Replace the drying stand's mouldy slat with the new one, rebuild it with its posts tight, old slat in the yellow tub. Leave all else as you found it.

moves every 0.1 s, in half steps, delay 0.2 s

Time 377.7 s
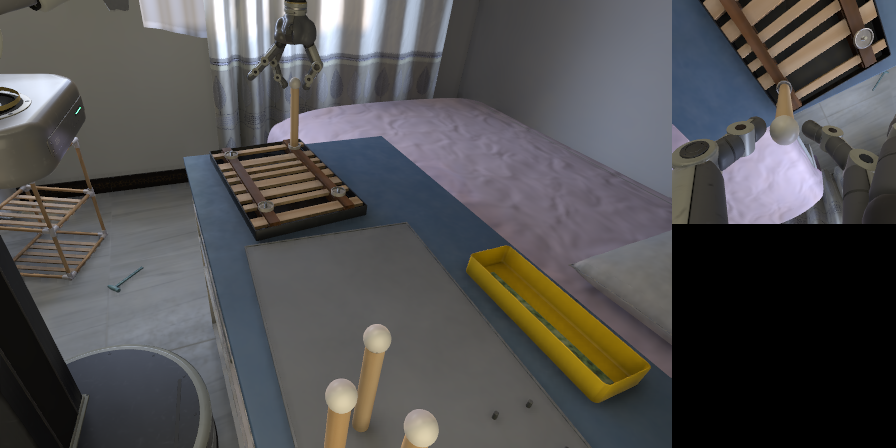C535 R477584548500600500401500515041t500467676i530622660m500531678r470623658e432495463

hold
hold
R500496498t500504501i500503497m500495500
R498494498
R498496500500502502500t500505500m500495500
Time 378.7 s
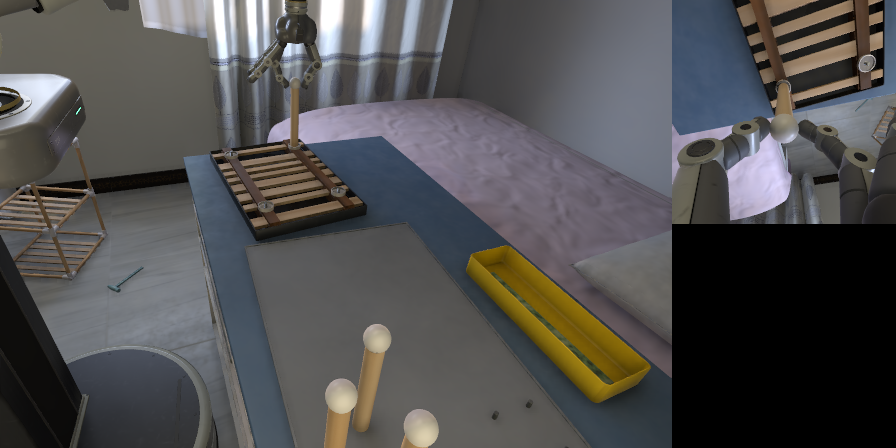C535 R477583549499600500401499487030t500473676i530621660m500526679r470623658e434496462

R500500500500598498500t500512496i500493505m500483494r500492507
R500498500500600498500i500493505m500483494r500492506
R500498498500600500500t500512496i500496503r500492506
R500498500500598500500r500492505
R500498500500600500500i500501499r500492505
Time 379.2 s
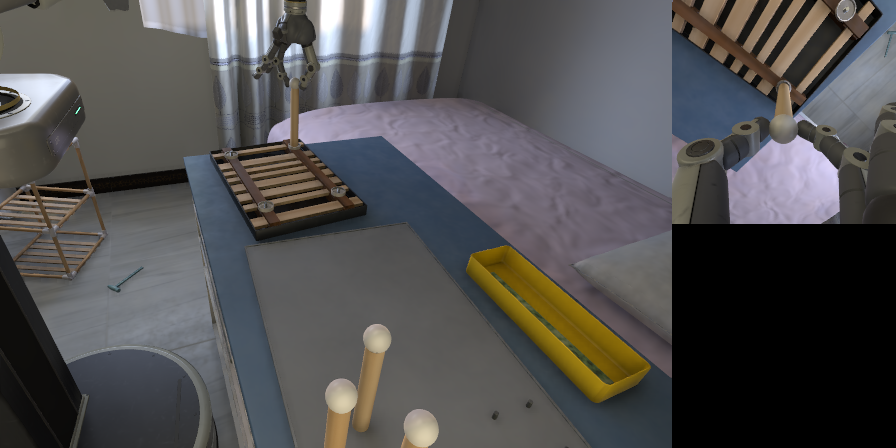C535 R477583548500600500416500555027t500473676i530610669m500524678r470615665e428494465

R500498498500602500500r500492505
R498498498500602500500r500492504
R498498500500602500500
R500498500500602500500r500495502
R498498500500604500500i500504497r500495502
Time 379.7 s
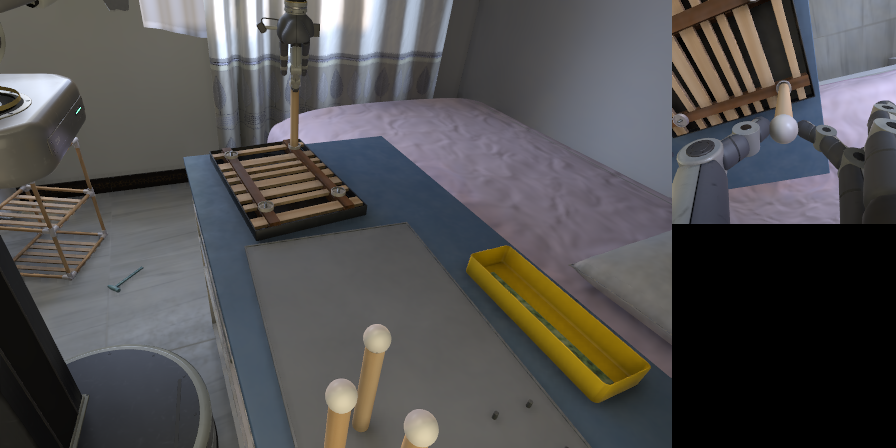C535 R477583549500600500498500600027t500473676i530604673m500524678r470603673e425493467

R498498498500604500500
R498498500500602500500
R498498500500602500500
R498498500500604500500
R498498500500604500500
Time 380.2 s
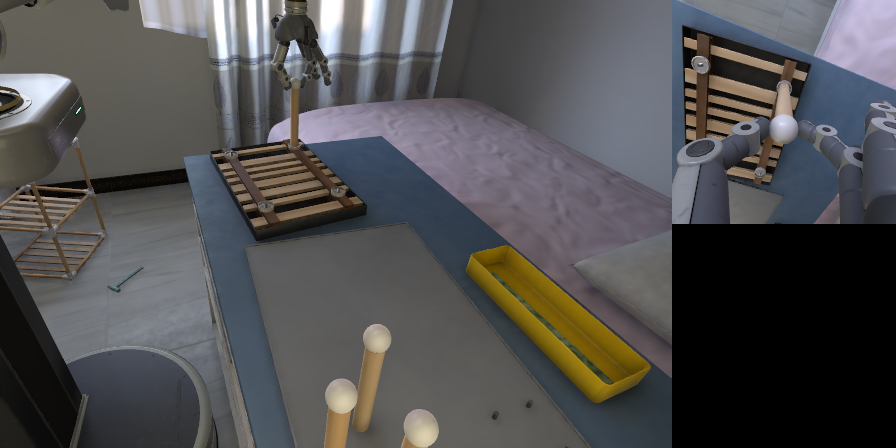C535 R477583548500600500583500556027t500473676i530602674m500524678r470596675e422494470

R498498500500602500500
R498498500500602500500
R500498500500604500500e480506512
R500498500500604500500
R498498500500602498500
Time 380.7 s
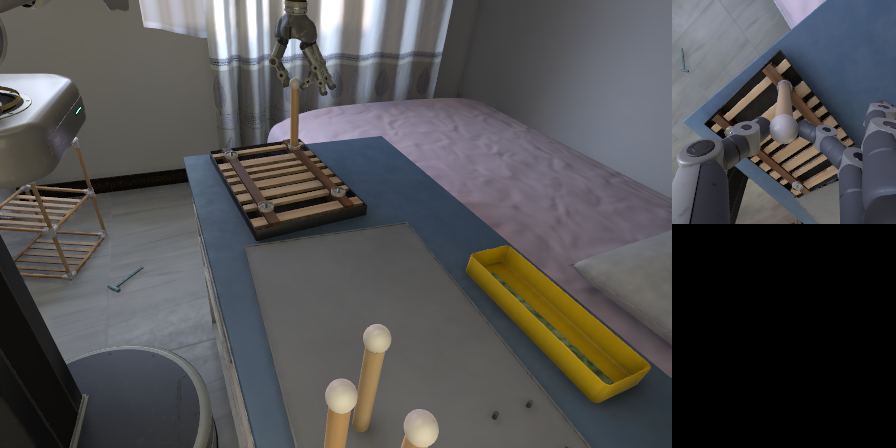C535 R477584548500600500592500462027t500473675i530602674m500524678r470596675e418495472

R500498500500602498500
R500498500500604500500
R500498500500604500500
R500498500500602500500
R500498500500602500500
